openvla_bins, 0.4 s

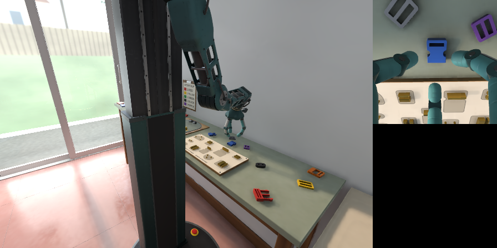R 260 52 952, -1 93 36, 9 36 -93, 48, tips 0 -33 152, 28 16 153, -28 16 152. Base. Camera 463, 0 -93 -36

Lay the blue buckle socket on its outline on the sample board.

129 134 130 128 128 129 83 128 128 128 128 128 128 128 128 128 128 128 128
